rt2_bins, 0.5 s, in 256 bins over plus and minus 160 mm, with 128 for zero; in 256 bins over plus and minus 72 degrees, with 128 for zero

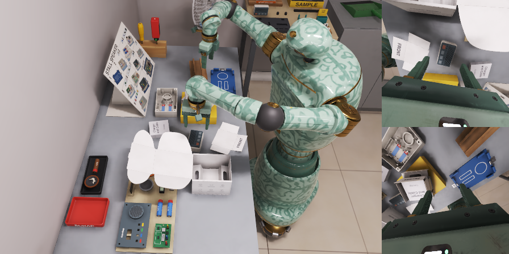R 400 -321 214, 1 0 -100, -71 -70 -1, 68. L 560 -12 148, -1 0 -100, 88 -47 -1, 76. Base. Camera 866 814 1126, -21 -63 -75, -95 32 1

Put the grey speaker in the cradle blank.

0 128 128 128 128 128 128 97 126 116 109 128 128 126 79 128 128 128
